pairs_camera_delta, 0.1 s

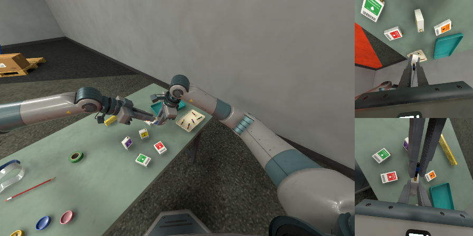R -99 15 641, -41 51 75, -23 -86 46, 21. L -132 -2 591, 64 22 73, -47 -64 61, 16. Camera 611, 0 -70 -71

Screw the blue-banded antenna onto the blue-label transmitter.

R: position x=+0 y=+0 z=+0 grip=-20 | L: position x=+2 y=+1 z=+3 rotation rx=-24.5 ry=-8.6 rz=-28.8
